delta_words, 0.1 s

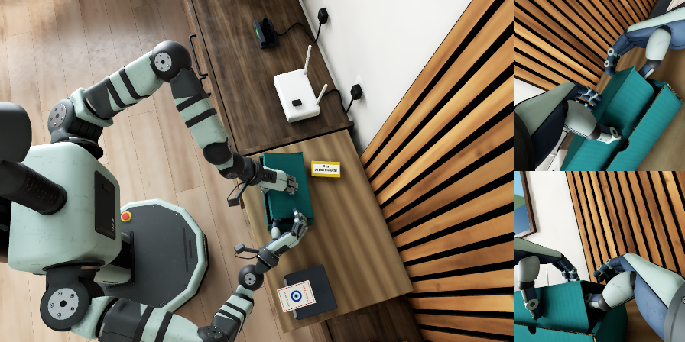R 91 1028 235, 15 17 98, 87 -49 -5, 34, tips 13 14 104, 18 60 105, 3 61 105, -11 70 102. L 66 1034 302, 20 98 -1, -98 20 9, 62, tips 14 -1 105, 18 -76 105, 3 -75 105, -10 -71 103. Base. Camera 1135, 0 94 33, 100 0 0

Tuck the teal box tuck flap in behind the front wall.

R right 2 down 1 near 20 tipaway 0 open 1t501500500i500500500m500500500r500497500 L down 2 tipaway 0 close 3t498498500i500501500m500500501r500500500 B500500500
